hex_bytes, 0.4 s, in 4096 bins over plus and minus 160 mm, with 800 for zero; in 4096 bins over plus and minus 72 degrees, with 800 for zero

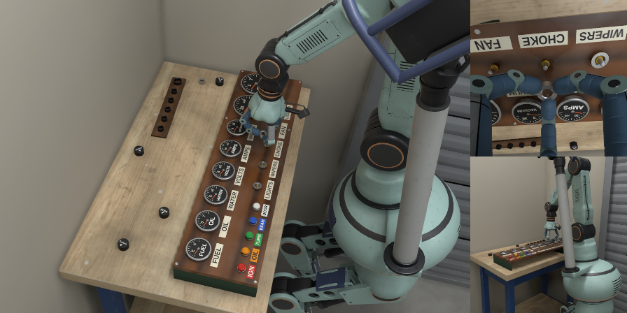R 125 985 928, -1 100 0, -74 -1 -67, 16, tips 0 -17 132, 13 7 132, -14 8 132. Camera 1084, 4 75 66, 100 -5 0

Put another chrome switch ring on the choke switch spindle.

875790825800800800FE1800800800800800800800800800
